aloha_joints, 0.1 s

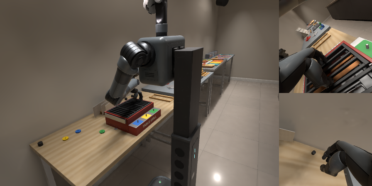R joints 11 36 -11 94 15 -68 41, 604 -398 201, 0 0 -100, 92 -38 0, 17, tips 17 30 123, 25 64 125, 6 63 124, -13 40 66. L joints 34 7 -67 87 44 -55 -20, 402 -204 126, 4 -2 -100, 2 100 -2, 53, tips 17 -11 124, 27 -81 125, 6 -81 125, -14 -43 56. Torso joints 875. Base. Camera -381 810 656, 57 -75 -33, -81 -58 -6
[0.594, 0.123, -1.164, 1.520, 0.765, -0.953, -0.357, 0.55, 0.017, -0.011, 0.124, 0.027, -0.081, 0.125, 0.006, -0.081, 0.125, -0.014, -0.043, 0.056, 0.187, 0.636, -0.197, 1.648, 0.254, -1.181, 0.714, 0.17, 0.017, 0.030, 0.123, 0.025, 0.064, 0.125, 0.006, 0.063, 0.124, -0.013, 0.040, 0.066, 0.875, 0.000, 0.000, 0.000]

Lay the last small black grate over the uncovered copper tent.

[0.607, 0.139, -1.147, 1.575, 0.768, -0.997, -0.332, 0.59, 0.017, -0.009, 0.124, 0.027, -0.084, 0.125, 0.006, -0.084, 0.125, -0.013, -0.043, 0.056, 0.163, 0.604, -0.250, 1.743, 0.219, -1.204, 0.710, 0.17, 0.017, 0.031, 0.124, 0.025, 0.064, 0.125, 0.006, 0.064, 0.124, -0.013, 0.040, 0.066, 0.875, 0.000, 0.000, 0.000]
